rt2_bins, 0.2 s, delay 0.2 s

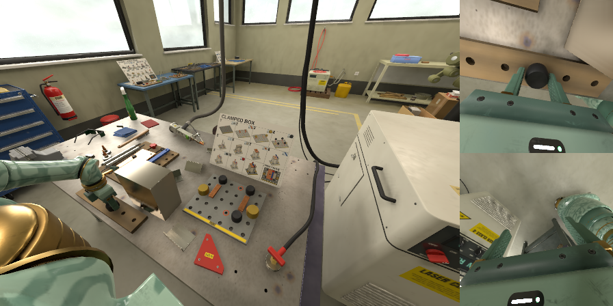R 267 -480 252, -1 0 -100, -91 42 1, 110. L 201 684 37, -1 0 -100, 8 -100 0, 47. Base. Head 33 37. Camera 151 48 607, 67 44 -60, 55 -84 0

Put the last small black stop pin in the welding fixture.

0 128 128 128 128 128 128 0 128 127 137 128 128 128 178 128 128 128 128 128
